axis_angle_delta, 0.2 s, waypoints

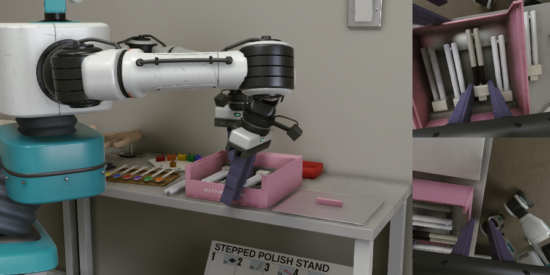R 411 -115 28, -19 28 -94, -84 -55 0, 30. L 518 21 35, 0 0 -100, -55 84 0, 32. Base. Camera -234 -1244 416, 45 87 -19, 89 -46 -1

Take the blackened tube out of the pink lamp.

right position: -0.8 -0.4 0.8; rotation: -0.14 -0.66 -0.74 0.2; gripper: 3.0
left position: 0.0 0.0 1.4; rotation: -0.06 0.04 1.00 0.2; gripper: 0.0
base: 0.0 0.0 0.0
